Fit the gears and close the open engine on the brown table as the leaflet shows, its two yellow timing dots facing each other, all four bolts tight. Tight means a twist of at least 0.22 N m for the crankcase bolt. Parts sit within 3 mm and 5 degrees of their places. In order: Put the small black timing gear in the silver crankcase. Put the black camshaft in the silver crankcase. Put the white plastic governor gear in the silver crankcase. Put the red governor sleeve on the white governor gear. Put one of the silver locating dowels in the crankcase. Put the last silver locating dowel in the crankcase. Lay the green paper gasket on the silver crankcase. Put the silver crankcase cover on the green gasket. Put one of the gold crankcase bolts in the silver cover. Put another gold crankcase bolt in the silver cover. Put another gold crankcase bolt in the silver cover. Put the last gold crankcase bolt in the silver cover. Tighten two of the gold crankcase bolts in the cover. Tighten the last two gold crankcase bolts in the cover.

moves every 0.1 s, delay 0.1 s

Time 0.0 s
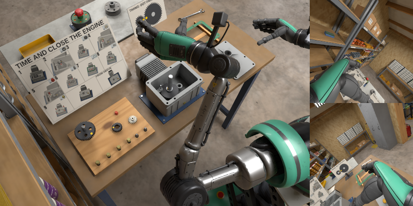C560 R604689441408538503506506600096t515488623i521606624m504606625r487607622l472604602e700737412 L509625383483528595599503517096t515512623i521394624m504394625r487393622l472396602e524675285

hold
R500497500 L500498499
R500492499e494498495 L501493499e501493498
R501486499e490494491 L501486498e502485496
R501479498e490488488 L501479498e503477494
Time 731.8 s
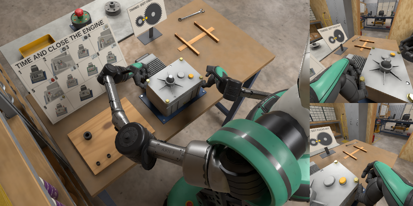C560 R556729412449582527547500588011t517528607i518565608m506543574r490540566l479539559e651711375 L497731409557582489480501402011t517471606i517434607m507457574r490459565l478460559e493673317

L498500498499484500500
R500499500 L498500496499480500500
L499500496500480500500
L500500497500481500500
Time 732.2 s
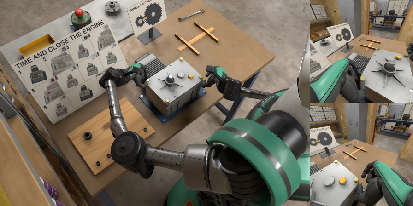C560 R556729412449582527547500588011t517528607i518565608m506543574r490540566l479539560e651711375 L496731409557582500500500400011t516471607i517434607m507457574r490460566l479461560e489674305

L501499499500482500500t501501500
L501499500500488500500
hold
L500500500t501500500
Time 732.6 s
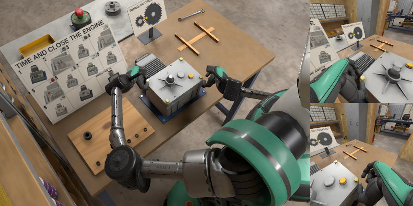C560 R556729412449582527547500588011t517528607i518565608m506543574r490540566l479539560e651711375 L496731409556582512521500402012t517472607i517434607m507457574r490460566l479461560e488673299

hold
hold
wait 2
R500500500 L500499500501500500500
hold
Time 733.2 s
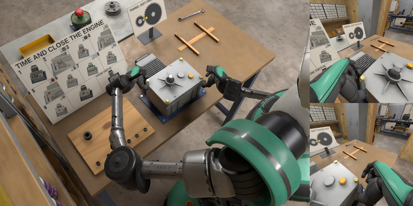C560 R556729412449582527547500588011t517528607i518565608m506543574r490540566l479539560e651711375 L496731409556582512521500402012t517472607i517434607m507457574r490460566l479461560e488673299

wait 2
Lt500495500i500505501
hold
Li501505500
Li501506500
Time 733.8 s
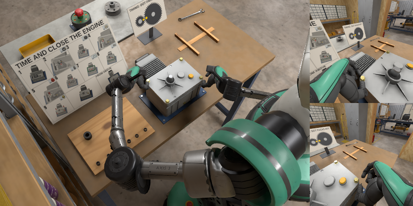C560 R556729412449582527547500588011t517528607i518565608m506543574r490540566l479539560e651711375 L496731409556582512521500402006t517468607i518437608m507457574r490460566l479461560e488673299

Lt500499500i501506500
Lt500498500i500503500
Lt500497500i500500499
Lt501495497i501508496m500500499r500500499l500500499
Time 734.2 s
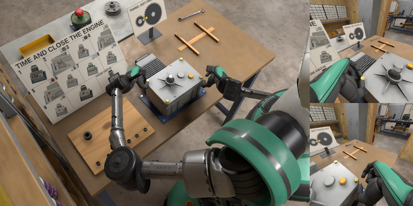C560 R556729412449582527547500588011t517528607i518565608m506543574r490540566l479539560e651711375 L496731409556582512521500402002t517466607i518441609m507457574r490460566l479461560e488673299

Lt502488492i503515491m500500497r500500497l500500497
Lt502483489i504519487
Lm500500497r500500497l501500497
L501500499t502482489i504519487m500500497r500500497
L501503499i504520487m500500497r500500497l501500498
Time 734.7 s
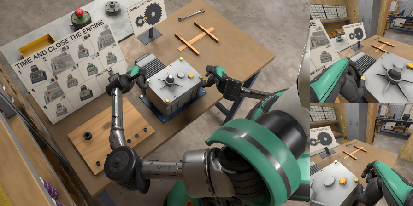C560 R556729412449582527547500588011t517528607i518565608m506543574r490540566l479539560e651711375 L496731409556582512521500402001t518465606i519442608m507456571r490460563l479460557e488673299

L501506499m500500497r500500497l500500498
L501509499
L501510499m500500497r500499497l500500498
L501511499
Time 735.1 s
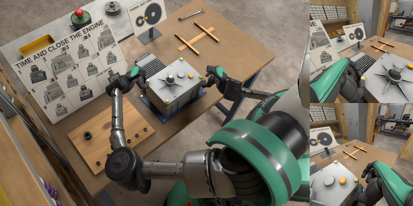C560 R556729412449582527547500588011t517528607i518565608m506543574r490540566l479539560e651711375 L496731409556582513521501402001t518466606i518443608m507456567r491460560l479460554e488673299

L501512499m500500497l500499498
hold
L502512499m500499498r499499499
hold
L502513499498501500500r499499499l500499499
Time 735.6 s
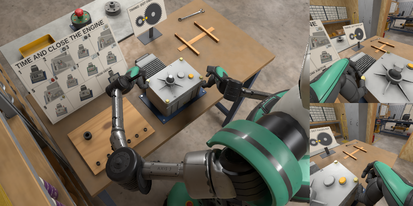C560 R556729412449582527547500588011t517528607i518565608m506543574r490540566l479539560e651711375 L495731409556582514521502402002t519466606i518443608m507456563r490459557l479459552e488674299

L503513500498506500500
L504513500498511500500
L505513500499514500500i504519488r500498499
L506512500499515500500
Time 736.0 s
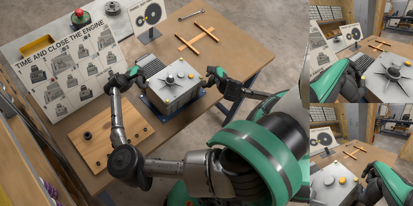C560 R556729412449582527547500588011t517528607i518565608m506543574r490540566l479539560e651711375 L495731409557582507510502400002t520466606i518443608m507455563r490458556l478458551e489675303

L508512500499515500500
L509512500498514500500
L509512499498510500500
hold
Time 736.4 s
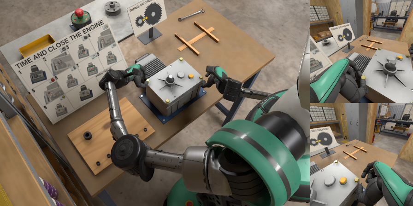C560 R555729412449582527547500588011t517528607i518565608m506543574r490540566l479539560e651711375 L495731409557582498494501400002t521466606i519443607m507455563r490457556l478458551e491675309

hold
hold
L510512498499503500500
L511512498499504500500
L511512498499505500500
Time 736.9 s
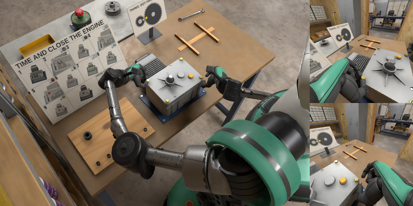C560 R555729412449582527547500588011t517528607i518565608m506543574r490540566l479539560e651711375 L495731409558582496492501400002t521466606i519443607m507455563r490457556l478458551e491675311

L512512498499505500500
hold
L512512498499503501500
hold
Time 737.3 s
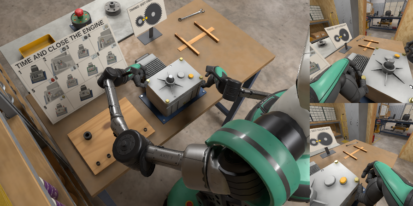C560 R555729412449582527547500588011t517528607i518565608m506543574r490540566l479539560e651711375 L495731409557582494489501401002t522466606i519443607m507455563r490457556l478458551e492675312

hold
hold
L513513497499504500500
L513513497499505500500
L514513498499506500500
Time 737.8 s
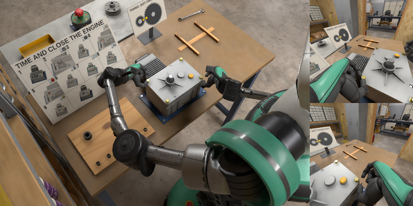C560 R555729412449582527547500588011t517528607i518565608m506543574r490540566l479539560e651711375 L495731409557582494488501401002t522466606i519443607m507455563r490457556l478458551e492675313

L515512497499506500500
hold
hold
hold
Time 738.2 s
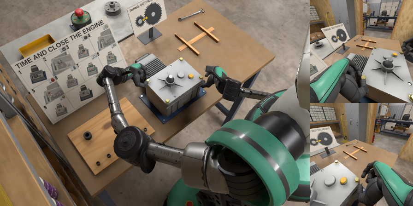C560 R555729412449582527547500588011t517528607i518565608m506543574r490540566l479539560e651711375 L495732409557582491483501401002t522466606i519443606m507455563r490457556l478458551e493674315

hold
L515512497499504500500
L516513497499505500500
L516513497499506501500
L517512497499506501500
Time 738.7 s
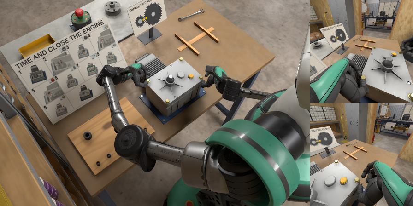C560 R555729412449582527547500588011t517528607i518565608m506543574r490540566l479539560e651711375 L495732409557582490481501402002t522466605i519442606m507455563r490457556l478458551e493674316

hold
L517512496499504500500
hold
hold
